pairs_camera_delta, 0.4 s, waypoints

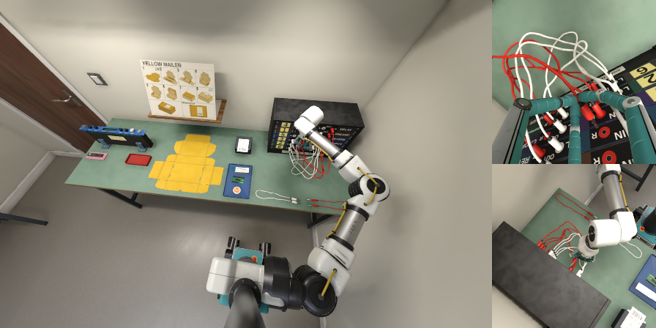R 358 -104 1007, 20 37 91, -36 -83 42, 0, tips 0 -1 199, 10 7 199, -4 4 201. Base. Camera 1860, 0 -50 -86

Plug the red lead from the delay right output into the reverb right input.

position x=-1 y=+0 z=+2 rotation rx=+0.3 ry=+0.1 rz=+0.3 grip=+42 thumb thumb_x=+0 thumb_y=+26 thumb_z=-13 index index_x=-30 index_y=-19 index_z=-16 middle middle_x=+34 middle_y=-22 middle_z=-21 | base forward=+0 left=+0 turn_left=+0.0
